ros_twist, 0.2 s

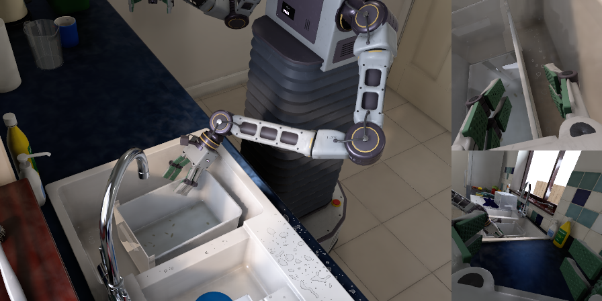R 494 -294 446, 50 86 -7, 87 -50 0, 112. L 649 189 135, 71 4 -70, 5 -100 -1, 61. Camera 1077 1066 1214, -41 -59 -69, -85 52 5

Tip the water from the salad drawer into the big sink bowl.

right_twist: {linear: {x: 0.000, y: -0.002, z: -0.001}, angular: {x: 0.00, y: 0.00, z: 0.00}}
right_gripper: {position: 0.112}
left_twist: {linear: {x: 0.055, y: 0.002, z: -0.085}, angular: {x: 0.00, y: 0.01, z: 0.00}}
left_gripper: {position: 0.052}
